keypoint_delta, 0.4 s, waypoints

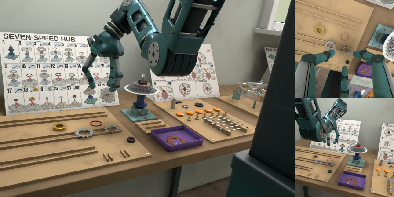R -108 218 743, 0 100 -1, 96 0 27, 53, tips 0 -38 152, 29 17 151, -29 17 151. Base. Camera 367, 4 32 95, 99 -11 0

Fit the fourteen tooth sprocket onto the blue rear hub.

R454591434502500482496499527t500499501i504502501m496502501
